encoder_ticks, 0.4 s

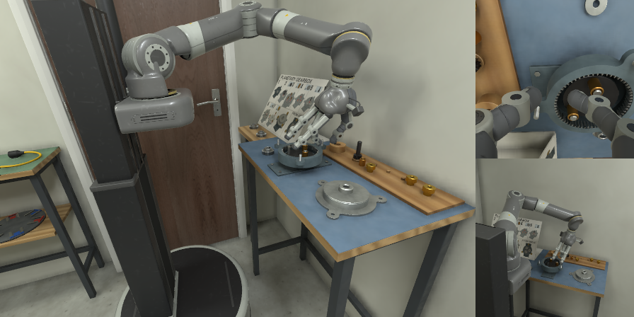R joints -31 73 -76 102 -68 -103 -37, 578 -115 103, -2 22 -98, -100 -2 1, 29, tips 0 -27 176, 30 122 159, 0 25 178, -30 121 160. Torso joints 862. Camera 176 -758 372, 15 90 -41, 98 -19 -7
1697,2881,1189,3213,1274,882,1628,29,0,-27,176,30,122,159,0,25,178,-30,121,160,862

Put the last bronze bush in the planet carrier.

1810,2911,1228,2978,1269,860,1704,31,0,-28,176,30,126,156,0,25,178,-30,125,157,862
